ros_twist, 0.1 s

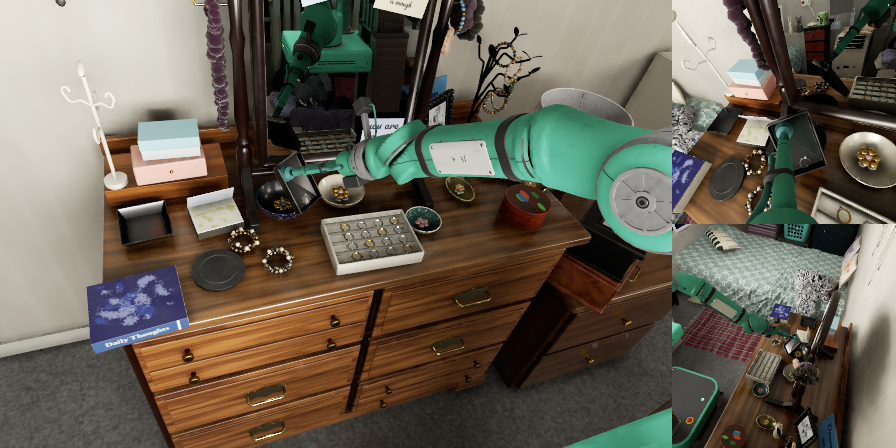R 316 -730 132, 48 -66 -58, -85 -50 -15, 0. Camera 505 -9 739, -28 -65 -71, -95 31 9

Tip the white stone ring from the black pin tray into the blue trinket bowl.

twist: {linear: {x: 0.002, y: -0.008, z: 0.018}, angular: {x: -0.40, y: -0.31, z: 0.00}}
gripper: {position: 0.000}
